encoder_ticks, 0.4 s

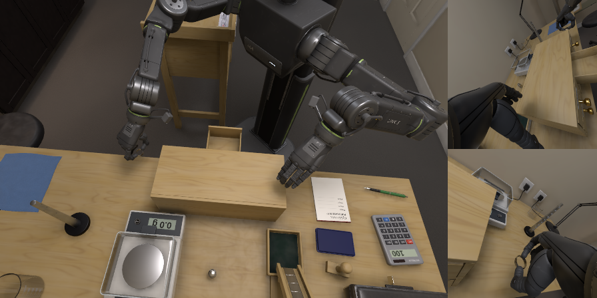R joints 104 1 -117 54 91 -47 46, 686 40 987, 2 3 -100, 97 24 2, 9, tips 15 24 90, 16 54 92, 5 38 53, -8 35 47, -18 35 43. L joints -56 84 82 124 84 -81 29, 411 394 1086, 0 0 -100, -100 0 0, 81, tips 13 10 103, 18 -89 104, 3 -90 105, -11 -90 102, -24 -88 86. Torso joints 687. Camera 738 478 1646, -34 -37 -86, -76 65 2
3233,2064,718,2664,3086,1516,2571,9,15,24,90,16,54,92,5,38,53,-8,35,47,-18,35,43,1416,3005,2980,3463,3006,1125,2377,81,13,10,103,18,-89,104,3,-90,105,-11,-90,102,-24,-88,86,687

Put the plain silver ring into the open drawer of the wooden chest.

3342,2029,763,2789,3025,1383,2832,0,15,32,87,17,45,88,5,38,53,-8,35,47,-18,35,42,1417,3007,2981,3463,3006,1123,2378,81,13,10,103,18,-89,104,3,-90,105,-11,-90,102,-24,-88,86,687
